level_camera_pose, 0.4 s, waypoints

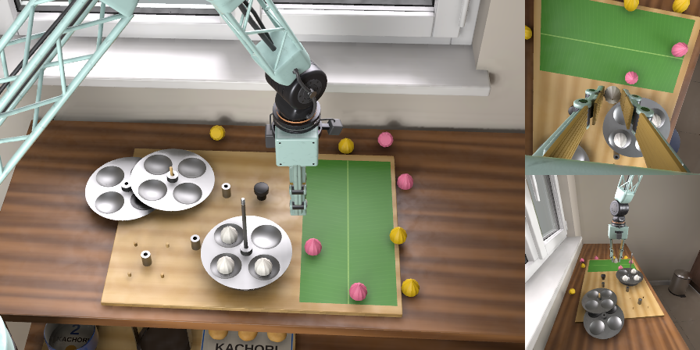R 42 1379 1165, 2 100 2, -3 2 -100, 36. Base. Camera 1509, -2 75 67, 100 2 0
R511845541502600502497502400036 B500500500

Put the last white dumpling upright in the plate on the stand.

R496851532500600500502500400036
